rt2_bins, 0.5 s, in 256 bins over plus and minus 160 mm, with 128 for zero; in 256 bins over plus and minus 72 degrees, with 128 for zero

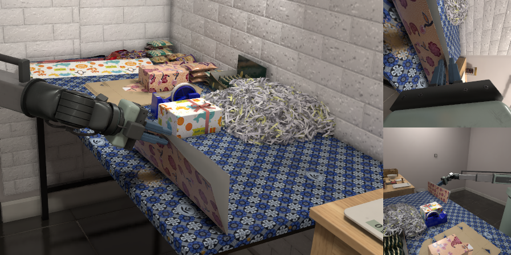R 43 -957 138, 66 -63 -41, 29 -28 91, 13. Camera -983 -1288 597, 90 23 -37, 27 -96 6

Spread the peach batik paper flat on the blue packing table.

0 130 127 119 149 150 130 220
